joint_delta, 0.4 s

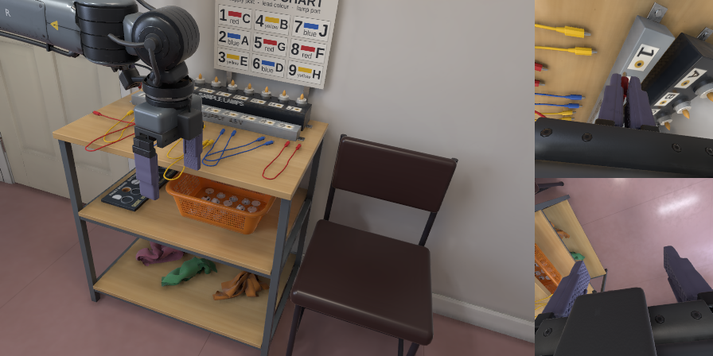R joints 19 -5 -16 71 2 -91 15, 524 -105 233, 0 0 -100, 0 -100 0, 94. L joints -37 56 -74 86 50 -38 77, -89 470 102, 21 38 -90, -36 88 29, 10. Torso joints 695. Base. Camera 869 -522 564, -34 78 -52, 89 45 9

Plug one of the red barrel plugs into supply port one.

R500500500500500500500500 L455413538301605692735491 B500500500
